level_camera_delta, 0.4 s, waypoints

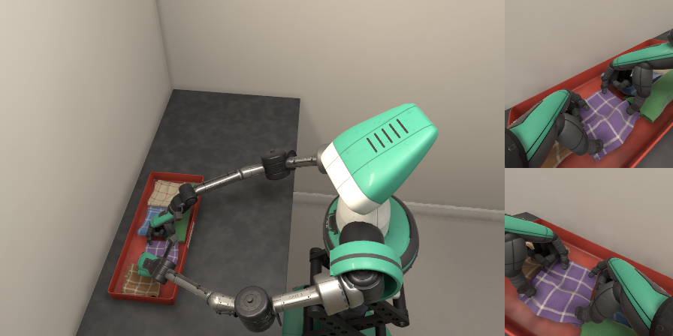R -333 1358 882, -2 93 -36, -100 -1 3, 43, tips 15 7 124, 15 87 125, 6 44 74, -10 40 66, -22 39 60. L -332 1358 798, 16 90 41, 93 0 -36, 43, tips 15 -6 124, 15 -84 125, 6 -43 74, -10 -40 66, -21 -39 59. Base. Camera 2229, 0 74 68, 100 0 0

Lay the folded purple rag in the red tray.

R498501500500500500508t499494500i499503499m500500499r500500499l500500500 L498500501500500500507t499505499i500497500m500500499r500500500l500500499 B500500500
